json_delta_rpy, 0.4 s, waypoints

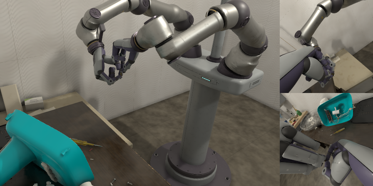R 617 37 894, -58 68 -44, 80 37 -48, 0, tips 18 42 113, 24 57 114, 5 32 79, -11 27 70. L 622 36 941, 5 -26 -96, 4 97 -26, 1, tips 17 -43 137, 23 -58 137, 6 -61 138, -11 -29 73. Camera 1171 747 1340, -58 -65 -49, -76 65 5

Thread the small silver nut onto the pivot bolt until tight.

{"right": {"position": {"x": -0.1, "y": 0.5, "z": -0.2}, "rotation": {"roll": -0.1, "pitch": 0.0, "yaw": 0.0}, "thumb": {"thumb_x": 1.7, "thumb_y": 4.2, "thumb_z": -4.0}, "index": {"index_x": 0.0, "index_y": -4.7, "index_z": -2.0}, "middle": {"middle_x": 0.0, "middle_y": 0.0, "middle_z": -0.2}, "ring": {"ring_x": -0.1, "ring_y": -0.1, "ring_z": 0.0}}, "left": {"position": {"x": 0.2, "y": -0.5, "z": 0.1}, "rotation": {"roll": -0.6, "pitch": 0.1, "yaw": 1.5}, "grip": 0.03, "thumb": {"thumb_x": 0.9, "thumb_y": 0.5, "thumb_z": 0.1}, "index": {"index_x": 0.0, "index_y": -1.5, "index_z": 0.0}, "middle": {"middle_x": 0.0, "middle_y": -1.5, "middle_z": -0.1}, "ring": {"ring_x": 0.0, "ring_y": 0.6, "ring_z": 0.0}}}
